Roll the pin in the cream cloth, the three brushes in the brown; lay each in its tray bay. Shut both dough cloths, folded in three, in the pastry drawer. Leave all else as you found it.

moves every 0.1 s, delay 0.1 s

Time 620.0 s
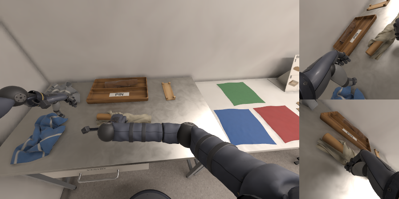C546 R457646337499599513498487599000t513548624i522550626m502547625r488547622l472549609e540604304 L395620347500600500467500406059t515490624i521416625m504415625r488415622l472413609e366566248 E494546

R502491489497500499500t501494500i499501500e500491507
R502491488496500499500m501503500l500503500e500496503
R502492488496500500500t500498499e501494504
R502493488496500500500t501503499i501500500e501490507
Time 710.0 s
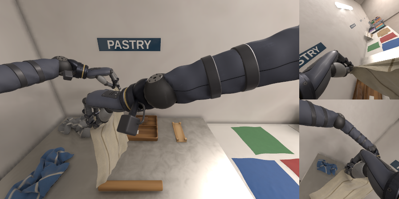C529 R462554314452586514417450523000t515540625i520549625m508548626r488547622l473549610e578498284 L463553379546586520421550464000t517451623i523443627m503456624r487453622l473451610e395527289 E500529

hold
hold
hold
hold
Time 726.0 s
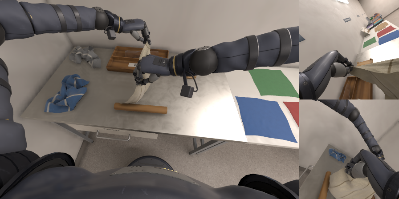C557 R492580322455588513415453524000t515540625i520549625m508548626r488547622l473549610e606519293 L497579386545588516417548472000t517451623i523443627m503457624r487453622l473451610e408529314 E506557

R480469500 L479468501
R480470500 L479470501
R479472500 L479472501501500499500
R478474500500500502500 L478474501e492488490
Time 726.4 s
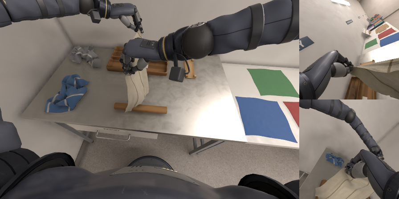C557 R483566322454588513415453524000t515540625i520549625m508548626r488547622l473549610e597506292 L489566386546587516417548472000t517451623i523443627m503457624r487453622l473451610e405522309 E506557

R478477499 L477478500
R478481499 L477481500
R476485500 L475485501e488504492
R474488499500499501500 L473489500500500499500
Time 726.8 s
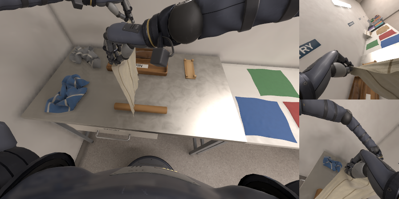C557 R474557323453587514416451524000t515540625i520549625m508548626r488547622l473549610e588498291 L479556387546587517418550472000t517451623i523443627m503457624r487453622l473451610e401518305 E506557

R471490497 L470492498
R469492495 L468492496
R467493492 L467493492
R466494490 L465494490e480508484
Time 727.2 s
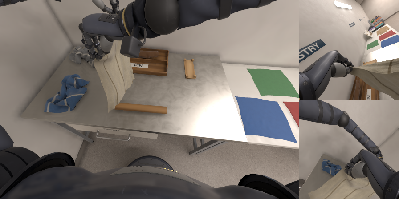C557 R461552322453587513416451524000t515540625i520549625m508548626r488547622l473549610e577495292 L467552386547586517418550472000t517451623i523443627m503457624r487453622l473451610e395520301 E506557

R465495490e468496502 L464496489e481510485
R465496491 L464497490
R467497492 L466498492
R470500495 L469501495
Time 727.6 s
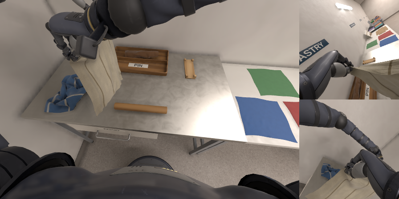C557 R446551318453587513416451524000t515540625i520549625m508548626r488547622l473549610e563492292 L452550382547586517418550472000t517451623i523443627m503457624r487453622l473451610e387523294 E506557

R471509497e476515513 L471510497
R473517499e480525521 L474518498
R484513500 L483515500
R494504500
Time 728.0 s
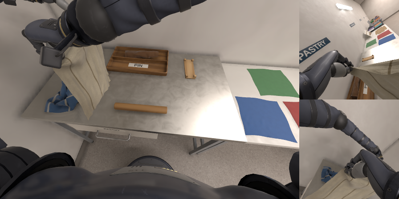C557 R434554317453587513416451524000t515540625i520549625m508548626r488547622l473549610e551498297 L439554380547586517418550472000t517451623i523443627m503457624r487453622l473451610e383527291 E506557

hold
hold
hold
R497513500500500501500e503524516 L497513499499500500500
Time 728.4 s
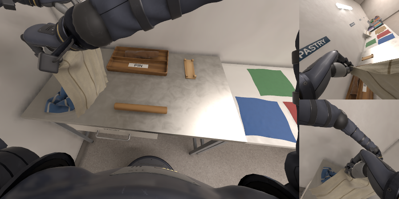C557 R432556317453587513416451524000t515540625i520549625m508548626r488547622l473549610e550499298 L438555380547586517418550472000t517451623i523443627m503457624r487453622l473451610e383528291 E506557

R494526500500501502500e505547530 L494527498
R500532501e509554531 L500534499499500500500
R509531501e515552525 L510532499
R517528498e520550519 L517528497
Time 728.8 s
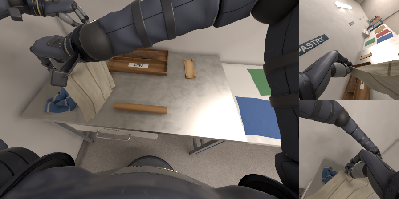C557 R431564316451586514417450524000t515540625i520549625m508548626r488547622l473549610e553515307 L437565379547587516418550472000t517451623i523443627m503457624r487453622l473451610e382531290 E506557

R521524496e522542513 L521522496
R525520496 L525519496
R528518496 L528518497
R530518497 L530517497
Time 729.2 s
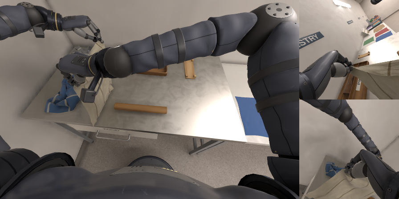C557 R440576316451586514417449524000t515540625i520549625m508548626r488547622l473549610e562533314 L446576378547587516418550472000t517451623i523443627m503456624r487453622l473451610e382534292 E506557

R531517497 L531516497
R531517496 L531517496
R529519496 L529518496
R526521497499500499500 L526520497500500501500
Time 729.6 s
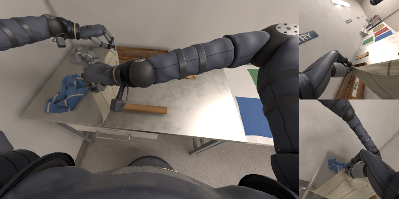C557 R453583314451586514417449524000t515540625i520549625m508548626r488547622l473549610e576542313 L459583377547587516418550472000t517451623i523443627m503456624r487453622l473451610e384536295 E506557

R524522498 L524521498
R524522498500499498500 L524522498500500501500
R524523497e521511492 L524523497e506505506
R524524497499500499500e521515491 L524523497500500501500
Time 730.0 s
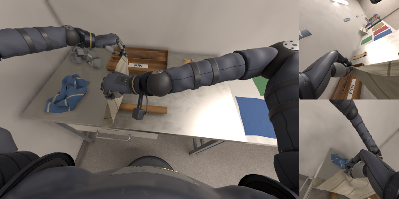C557 R464593313452587513417450524000t515540625i520549625m508548626r488547622l473549610e587549310 L470593376546588515417548471000t517451623i523443627m503456624r487453622l473451610e388539300 E506557

R524524498e520515490 L524523497
R523523498499500499500e521515489 L524523498500500501500
R523523498500500498500e521515488 L524523498
R524523498e521512487 L524523497500500501500
